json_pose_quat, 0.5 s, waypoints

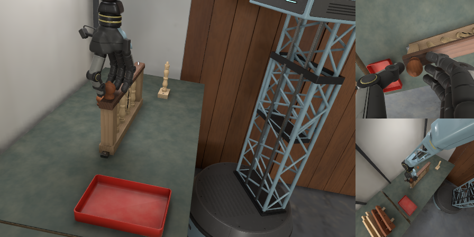R 737 187 237, 0 1 -100, -67 -74 -1, 46, tips 0 -36 176, 30 33 178, 0 34 178, -30 33 178. Camera 772 954 571, -28 -83 -49, -96 25 13
{"arm": {"position": [0.737, 0.187, 0.237], "rotation": [0.003, -0.932, 0.362, -0.001], "gripper": 0.046, "thumb": [0.000, -0.036, 0.176], "index": [0.030, 0.033, 0.178], "middle": [0.000, 0.034, 0.178], "ring": [-0.030, 0.033, 0.178]}}

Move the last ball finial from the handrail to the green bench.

{"arm": {"position": [0.738, 0.186, 0.237], "rotation": [-0.001, -0.956, 0.294, -0.003], "gripper": 0.020, "thumb": [0.000, -0.027, 0.175], "index": [0.030, 0.025, 0.178], "middle": [0.000, 0.024, 0.178], "ring": [-0.030, 0.025, 0.178]}}
